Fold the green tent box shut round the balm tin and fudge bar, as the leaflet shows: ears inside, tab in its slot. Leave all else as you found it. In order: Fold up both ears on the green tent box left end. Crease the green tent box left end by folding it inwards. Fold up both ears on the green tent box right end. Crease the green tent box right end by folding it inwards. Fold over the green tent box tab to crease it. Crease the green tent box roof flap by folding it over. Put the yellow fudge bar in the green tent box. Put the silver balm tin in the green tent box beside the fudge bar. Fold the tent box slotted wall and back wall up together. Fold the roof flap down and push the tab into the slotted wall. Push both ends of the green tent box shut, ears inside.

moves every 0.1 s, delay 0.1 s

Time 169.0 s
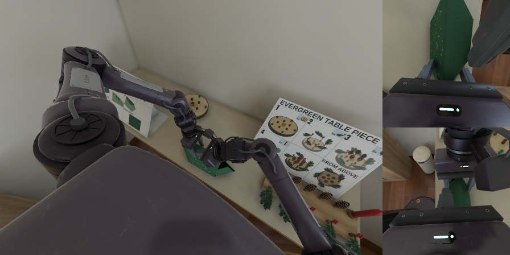C555 R507649320445576534552500585000e576608230 L509665331529594482446500416060e427557338

R499512497 L499503498
R501513499
R502512500
R503510502
R503509503
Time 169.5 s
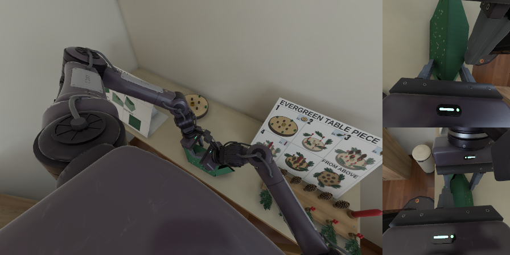C555 R506655320445576534552500585000e575609228 L509666331529594482446500416060e427558338

hold
hold
R500499499
hold
hold
hold
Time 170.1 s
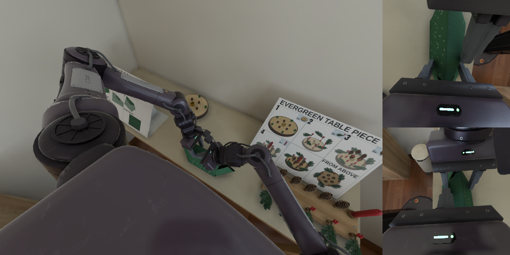C555 R507657321445576534552500585000e575609229 L508666331529594482446500416060e427558338

hold
R500499500
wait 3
R499500498
R499501497
hold
